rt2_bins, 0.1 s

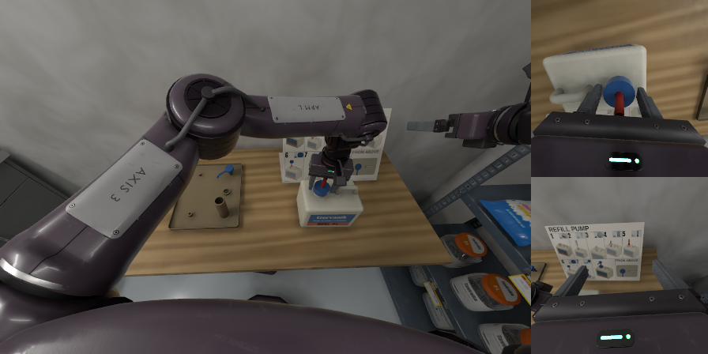R 545 -380 1242, 80 17 -57, 21 -98 0, 110. L 486 -148 1031, 0 0 -100, 11 99 0, 59. Base. Camera 131 2 1511, 62 6 -78, 9 -100 0

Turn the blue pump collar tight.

0 128 128 128 128 128 128 0 128 128 127 128 128 128 153 128 128 128
